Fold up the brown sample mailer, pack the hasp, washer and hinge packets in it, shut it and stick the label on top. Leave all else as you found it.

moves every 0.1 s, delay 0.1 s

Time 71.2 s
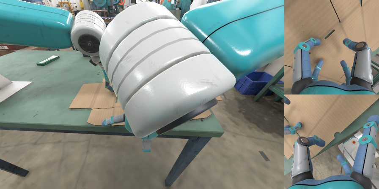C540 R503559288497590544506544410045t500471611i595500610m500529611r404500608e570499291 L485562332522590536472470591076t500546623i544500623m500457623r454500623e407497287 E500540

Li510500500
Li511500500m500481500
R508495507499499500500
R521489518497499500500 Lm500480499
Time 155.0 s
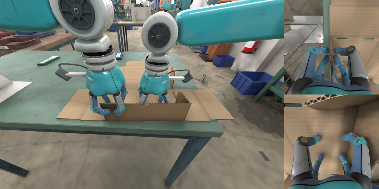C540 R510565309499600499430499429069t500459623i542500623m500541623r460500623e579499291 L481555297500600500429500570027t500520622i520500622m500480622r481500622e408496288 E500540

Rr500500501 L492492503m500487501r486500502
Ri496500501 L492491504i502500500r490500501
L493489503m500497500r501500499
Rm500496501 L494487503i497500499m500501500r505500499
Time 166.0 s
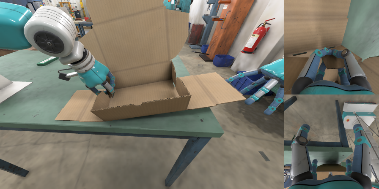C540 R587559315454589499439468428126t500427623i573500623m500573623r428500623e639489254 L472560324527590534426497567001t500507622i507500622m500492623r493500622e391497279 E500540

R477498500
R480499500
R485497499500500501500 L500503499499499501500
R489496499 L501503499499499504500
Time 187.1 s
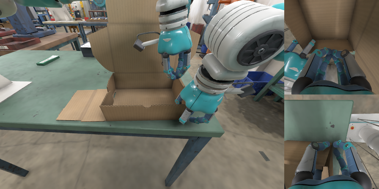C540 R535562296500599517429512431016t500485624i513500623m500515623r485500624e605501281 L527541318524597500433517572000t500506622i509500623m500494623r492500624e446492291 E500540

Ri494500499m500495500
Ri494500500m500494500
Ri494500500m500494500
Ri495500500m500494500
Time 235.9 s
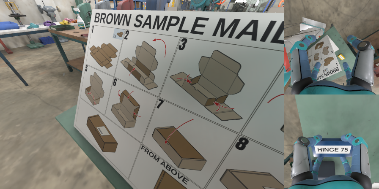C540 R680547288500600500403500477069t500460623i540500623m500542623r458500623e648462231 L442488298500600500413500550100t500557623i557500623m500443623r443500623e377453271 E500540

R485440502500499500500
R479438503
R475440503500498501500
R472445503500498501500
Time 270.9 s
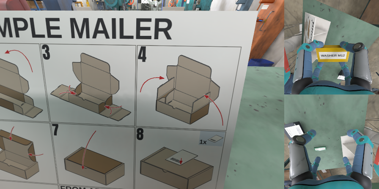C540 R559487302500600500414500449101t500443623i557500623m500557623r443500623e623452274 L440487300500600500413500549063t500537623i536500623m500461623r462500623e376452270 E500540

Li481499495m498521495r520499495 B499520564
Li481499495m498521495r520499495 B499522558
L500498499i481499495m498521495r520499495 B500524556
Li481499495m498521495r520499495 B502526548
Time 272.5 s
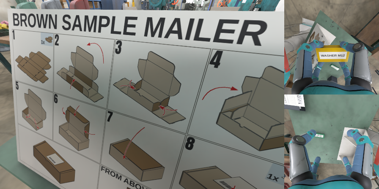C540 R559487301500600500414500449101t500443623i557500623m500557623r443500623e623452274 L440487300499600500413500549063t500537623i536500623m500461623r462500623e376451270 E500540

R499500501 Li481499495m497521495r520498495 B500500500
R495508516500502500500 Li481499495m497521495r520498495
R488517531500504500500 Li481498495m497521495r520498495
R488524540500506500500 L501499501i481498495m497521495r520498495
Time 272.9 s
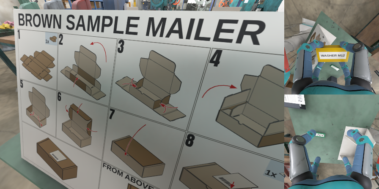C540 R557490309500600500412500452101t500443623i557500623m500557623r443500623e620455279 L440487300500600500413500549063t500537623i536500623m500461623r462500623e376452270 E500540

R490529540500506499500 L503500504500501500500i481498495m497521495r520498495
R491530532501505500500 L502498499i481498495m497521495r520498495
R490531526501504500500 L499497495i481498495m497521495r520498495
R490534524501503500500 L498498497500499500500i481498495m497521495r520498495
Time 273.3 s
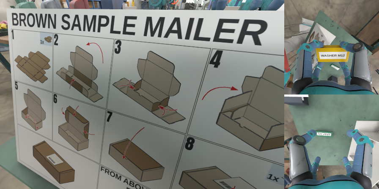C540 R552504324500600500409500459101t500443623i557500623m500557623r443500623e611462285 L440487300499600500413499550063t500537623i536500623m500461623r462500623e376452270 E500540

R491538524500503500500 L498499500i481498495m497521495r520498495
R493542521500503500500 Li481498495m497521495r520498495
R494543517501502500500e488520506 Li481498495m497521495r520498495
R495545514501502500500 Li481498495m497521495r520498495
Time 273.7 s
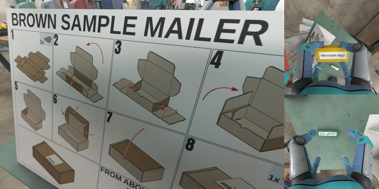C540 R549522334500600499407499462101t500443623i557500623m500557623r443500623e605471289 L440487300499600500413500549063t500537623i536500623m500461623r462500623e376452270 E500540

R496549513501502499500 Li481498495m497521495r520498495
R497554510 Li481498495m497521495r520498495
R497553506501501500500 Li481498494m497521494r520498494
R499534502 Li481498495m497521494r520498495
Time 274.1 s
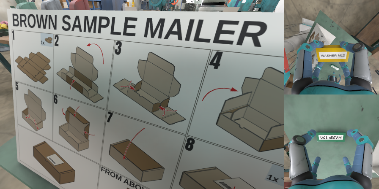C540 R547545339500600499407500464101t500443623i557500623m500557623r443500623e599483290 L440488300499600500413500549063t500537623i536500623m500461623r462500623e376452270 E500540

Li482498495m497521494r520498495
R500499499 Li482498495m497521495r520498495
Li482498495m497521495r520498495
Lt500488497i482498495m497521495r520498495
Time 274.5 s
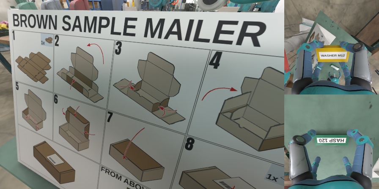C540 R547548339500600500406500465101t500443623i557500623m500557623r443500623e599485290 L440487300499600500413500549062t500537623i536500623m500461623r462500623e376452270 E500540

Li482498495m497521495r520498495
Li482498495m496521494r520498495
Li482498495m496521494r520498495
R500497499 Li482498495m496521495r520498495
Li482498495m496521495r520498495
Li482498495m496521495r520498495
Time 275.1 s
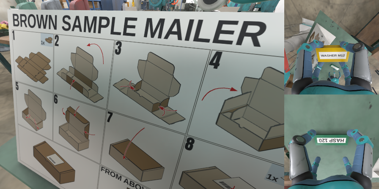C540 R547548339500600500406500465101t500443623i557500623m500557623r443500623e599485290 L440488300499600500413500549062t500537623i536500623m500461623r462500623e376452270 E500540

Li482498495m496521494r520498495
R499505500 Li482498495m496521494r520498495
R497516501500501500500 Li482498495m496521494r520498494
R496524501500502500500 Li482498495m496521494r520498494
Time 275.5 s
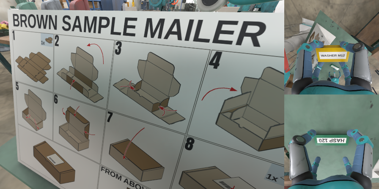C540 R546551339500600500406500465101t500443623i557500623m500557623r443500623e598487290 L440487300499600500413500549062t500537623i536500623m500461623r462500623e376452270 E500540

R497524501500502500500 Li482498495m496521494r520498494
R498521500 Li482498495m496521494r520498495
R499518499 Li482498495m496521494r520498495
R500516499 Li482498495m496521494r520498495
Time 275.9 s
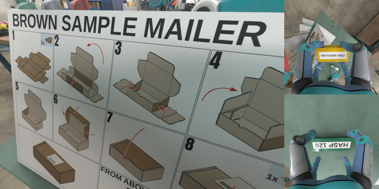C540 R546561340500600500406500467101t500443623i557500623m500557623r443500623e594492289 L440488300499600500413500549062t500537623i536500623m500461623r462500623e376452270 E500540

R500512499 Li482498495m496521495r520498495
R500508499t500508500i495500500m500495500r505500500 Li482498495m496521494r520498494
Li482498495m496521494r520498494
Ri495500500m500494500r505500500 Li482498495m496521494r520498494
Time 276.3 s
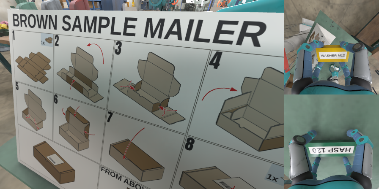C540 R545565340500600500406500467094t500448623i554500623m500556623r445500623e593494289 L440487300499600500413500549062t500537623i536500623m500461623r462500623e376452270 E500540

Rt500502500i495500500m500494500r506500500 Li482498495m496521494r520498495
Ri495500500m500494500r506500500 Li482498495m496521494r520498495
Ri495500500m500494500 Li482498495m496521494r520498495
Rt500501500i494500500m500494500r506500500 Li482498495m496521494r520498494
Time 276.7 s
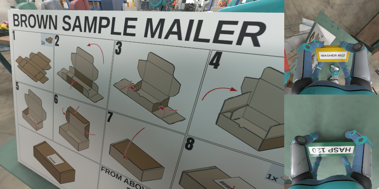C540 R545565340500600500406500467087t500450623i551500623m500551623r450500623e594494289 L440488300499600500413500549062t500537623i536500623m500461623r462500623e376452270 E500540

Rt500502500m500494500r506500500 Li482498495m496521494r521498494
Rt500503500i494500500m500494500 Li482498495m496521494r521498494
Ri495500500m500494500r506500500 Li482498495m496521494r521498494
Rt500503500i495500500m500495500 Li482498495m496521494r521498494
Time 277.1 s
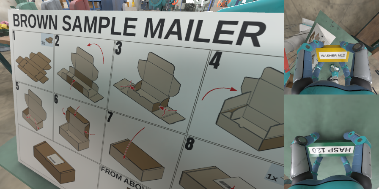C540 R545565340500600500406500467079t500453623i546500623m500545622r454500623e594494289 L440488300499600500413500549062t500537623i536500623m500461623r462500623e376452270 E500540

Rt500504500i495500500m500495500r505500500 Li482498495m496521494r521498494
Rt500505500i495500500m500495500r505500500 Li482498495m496521494r521498494
Rt500505500i495500500m500495500r505500500 Li482498495m496521494r521498494
Rt500505500i495500501m500495501r505500501 Li482498495m496521494r521498494
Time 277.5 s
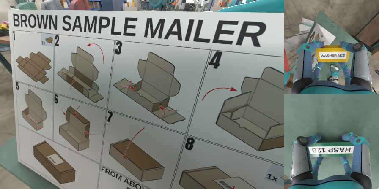C540 R545565340500600500406500467070t500458623i542500623m500541622r458500623e594494289 L440488300499600500413500549062t500537623i536500623m500461623r462500623e376452270 E500540

Rt500505500i495500500r500500501 Li482498495m496521494r521498494
Rt500505500i495500500m500495500 Li482498495m496521494r521498494
Rt500505500i500500499m500501500r499500500 Li482498495m496521494r521498494
Rt500502500i496500500m500496500r504500500 Li482498495m496521494r521498494
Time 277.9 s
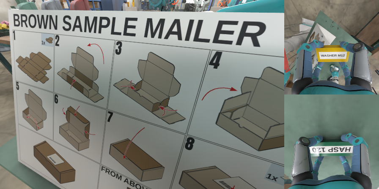C540 R545565340500600500406500467064t500462623i540500623m500540623r458500623e594494289 L440487300499600500413500549062t500537623i536500623m500461623r462500623e376452270 E500540

Rt500507499i488500498m500488498r513500498 Li482498495m496521494r521498494
Rt500512496i480500495m500480495r521500495 Li482498495m496521494r521498494
Rt500514496i478500494m500478494r523500494 Li482498495m496521494r521498494
R501499499e500497501 Li482498495m496521494r521498494
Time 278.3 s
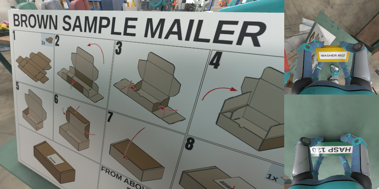C540 R545565340500600500406500467060t500464623i538500623m500538623r461500623e594494289 L440488300499600500413500549062t500537623i536500623m500461623r462500623e376452270 E500540

R501496499i480500495r520500495e500495502 Li482498495m496521494r521498494
R501491499 Li482498495m496521494r521498494
R500485499 Li482498495m496521494r521498494
R499479499 Li483498495m496521494r521498494
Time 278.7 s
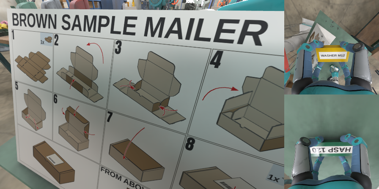C540 R546562340500600500406500467060t500464623i537500623m500537623r461500623e594492290 L440487300499600500413500549062t500537623i536500623m500461623r462500623e376452270 E500540

R499474499 L500498498i483498495m496521494r521498494
R500468500 Li483498495m496521494r521498494
R500462500 Li482498495m496521494r521498494
R500450499 Li482498495m496521494r521498494
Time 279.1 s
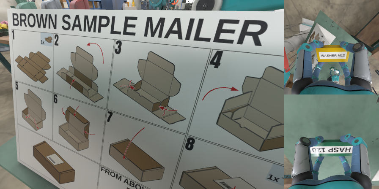C540 R545550340500600500406500467060t500464623i537500623m500537623r461500623e597486290 L440487300499600500413500549062t500537623i536500623m500461623r462500623e376451270 E500540

R501433497 Li483498495m496521494r521498494
R502424494e509461501 Li483498495m496521494r521498494
R504424490500499500500e511460498 Li483498495m496521494r521498494
R505433486500498500500e511465496 Li483498495m496521494r521498494
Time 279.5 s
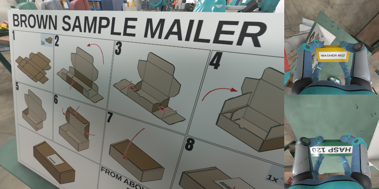C540 R547520337500600500406500466060t500464623i537500623m500537623r461500623e601470291 L440487300499600500413500549062t500537623i536500623m500461623r462500623e376452270 E500540

R506442483499498500500e512472493 Li483498495m496521494r521498494
R508451479499497500500e513476492 Li483498495m496521494r521498494
R510459474500496500500 Li483498495m496521494r521498494
R513462466500495500500 Li483498495m496521494r521498494
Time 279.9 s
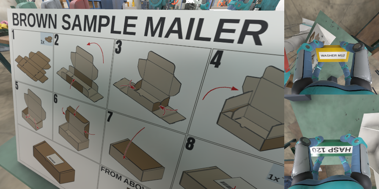C540 R550499328500600500408500462060t500464623i537500623m500537623r461500623e607459287 L440487300500600500413500549062t500537623i536500623m500461623r462500623e376452270 E500540

R516468457499494500500 Li483498495m496521494r521498494
R520472449500493501500e533477472 Li483498495m496521494r521498494
R523478442500492501500e536476465 Li483498495m496521494r521498494
R520485448499493500500e530485469 Li483498495m496521494r521498494
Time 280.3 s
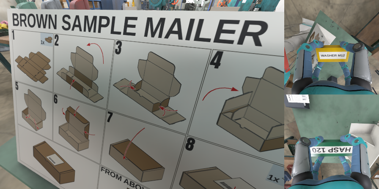C540 R559488307500600501412500452060t500464623i537500623m500537623r461500623e621450275 L440487300499600499413500549062t500537623i536500623m500461623r462500623e376451270 E500540

R510493472499496500500 Li483498495m496521494r521498494
Li483498495m495521494r521498494
Li483498495m495521494r521498494
Li483498495m495521494r521498494
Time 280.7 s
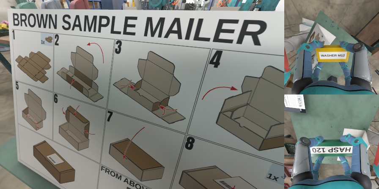C540 R561486301500600500414500449060t500464623i537500623m500537623r461500623e625449271 L440487300500600500413500549062t500537623i536500623m500461623r462500623e376451269 E500540

R500498498 Li483498495m495521494r521498494
Li483498495m495521494r521498494
R500498498 Li483498495m495521494r521498494
Li483498495m495521494r521498494
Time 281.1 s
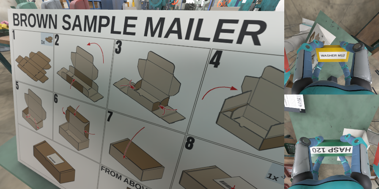C540 R561486300500600500414500449060t500464623i537500623m500537623r461500623e625449271 L440487300499600500413500549062t500537623i536500623m500461623r462500623e376451270 E500540

Li483498495m495521494r521498494
Li483498495m495521494r521498494
Li483498495m495521494r521498494
Li483498495m495521494r521498494
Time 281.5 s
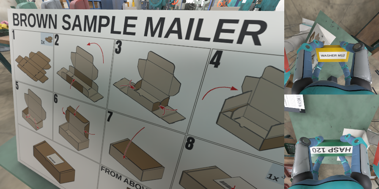C540 R561486300500600500414500449060t500464623i537500623m500537623r461500623e625449271 L440487300499600500413500549062t500537623i536500623m500461623r462500623e376451270 E500540

Li483498495m495521494r521498494 B497500504
Ri480501495r520501495 Li483498495m495521494r521498494 B492500511
Ri480501495r520501495 Li483498495m495521494r521498494 B487500520
R499497496i480501495r520501495 Li483498495m495521494r521498494 B481500529
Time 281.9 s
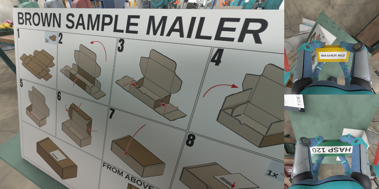C540 R561487300500600499414500449060t500464623i537500623m500537623r461500623e625449271 L440487299499600499413500549062t500537623i536500623m500461623r462500623e376451269 E500540

Ri480501495r520501496 Li483498495m495521494r521498494 B475501538
Ri480501495r520501496 Li483498495m495521494r521498494 B470501547
R500498499i480501495r520501495 L499498498i483498495m495521494r521498494 B464501560
R499498499i480501495r520501495 Li483498495m495521494r521498494 B459502570
